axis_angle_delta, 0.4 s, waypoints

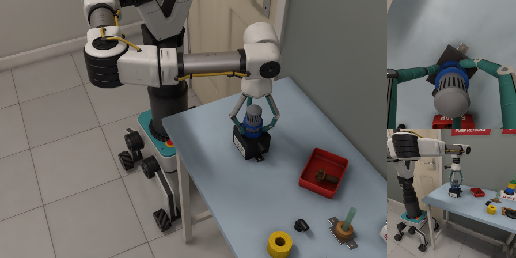R 545 4 86, 0 0 -100, 5 100 0, 50, tips 0 -30 198, 31 5 198, -19 26 198. Camera 1184 -535 976, -60 32 -74, 50 86 -3

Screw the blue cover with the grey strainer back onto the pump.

position: 0.1 0.1 0.1; rotation: 0.12 -0.12 -0.99 1.1; gripper: 5.5; thumb: 0.0 -0.3 0.0; index: 0.3 0.2 0.0; middle: -0.3 0.2 0.0
